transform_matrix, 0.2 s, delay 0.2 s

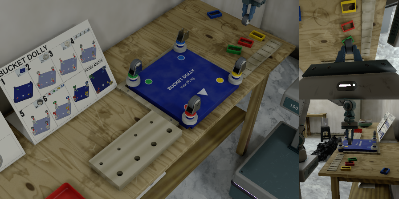R 48 -420 181, 0 0 -100, 2 100 0, 21. Base. Camera 1440 255 1200, -52 -46 -72, -67 74 1
matrix: -1.000 0.017 -0.002 0.048 0.017 1.000 0.005 -0.420 0.002 0.005 -1.000 0.181; gripper: 0.021
base: 0.000 0.000 0.000

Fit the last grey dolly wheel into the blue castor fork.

matrix: -1.000 0.016 0.002 0.129 0.016 1.000 0.002 -0.489 -0.002 0.002 -1.000 0.196; gripper: 0.000
